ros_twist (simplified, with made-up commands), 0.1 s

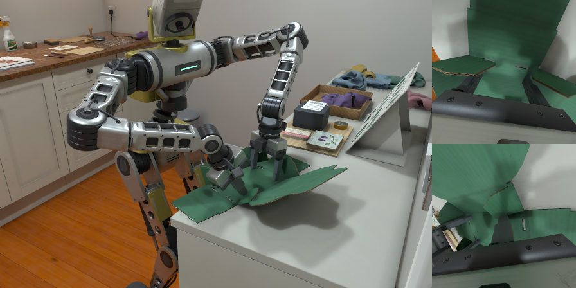R 443 -125 29, 19 47 -86, -9 -87 -49, 0. L 414 28 15, -1 -8 -100, 99 -16 1, 85. Base. Camera 976 -843 597, -60 68 -43, 75 66 1

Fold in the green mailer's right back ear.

right_twist: {linear: {x: -0.136, y: 0.004, z: 0.037}, angular: {x: -0.21, y: 0.42, z: 0.02}}
right_gripper: {position: 0.000}
left_twist: {linear: {x: 0.000, y: 0.000, z: 0.000}, angular: {x: 0.00, y: 0.00, z: 0.00}}
left_gripper: {position: 0.085}
cmd_vel: {linear: {x: 0.000, y: 0.000}, angular: {z: 0.00}}
